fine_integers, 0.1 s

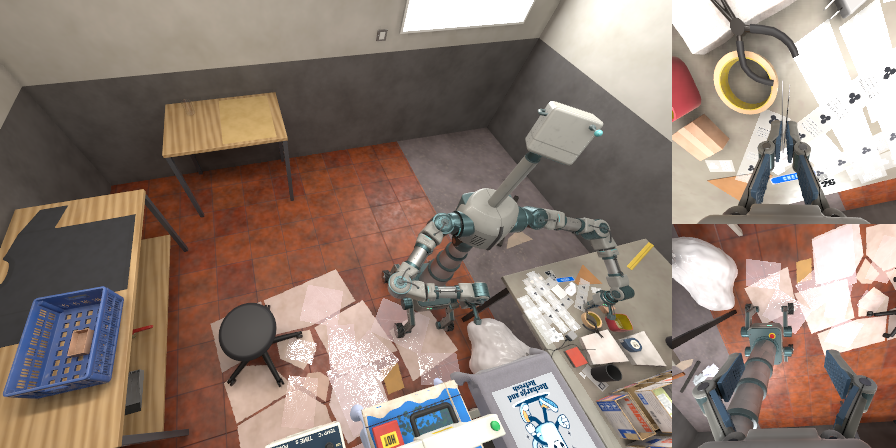R 350 -161 705, 0 3 -100, 2 -100 -3, 96. L 381 636 535, 0 1 -100, -34 -94 -1, 5. Base. Camera 679 -854 2041, -54 11 -84, 13 99 5
34957,-16063,70547,-31133,-261,-70,9583,38112,63559,53507,-30849,5386,100,547,0,0,0

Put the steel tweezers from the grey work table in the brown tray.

34993,-16088,70528,-31127,-261,-69,9581,39276,63651,57703,-30511,7413,174,0,-6,21,2
